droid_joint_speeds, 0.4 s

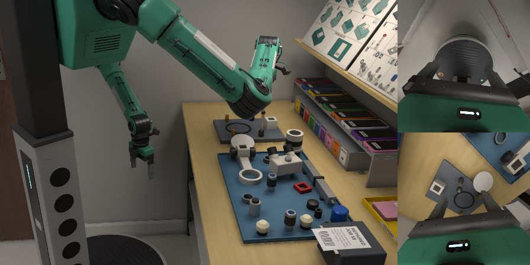R joints 37 36 -39 93 50 -100 112, 602 -278 969, 2 3 -100, -98 -20 -2, 83. L joints 38 18 -115 88 32 -59 99, 269 46 652, 0 0 -100, 0 -100 0, 110. Torso joints 812. Base. Camera -518 -1132 1494, 62 66 -43, 73 -68 2

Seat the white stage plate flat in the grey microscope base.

[-0.66, 0.14, 0.40, 0.54, -0.05, 0.30, 1.11, 0.00, 0.00, 0.00, 0.00, 0.00, 0.01, 0.00, 0.00, 0.00, -0.001, 0.000, 0.000, 0.000]
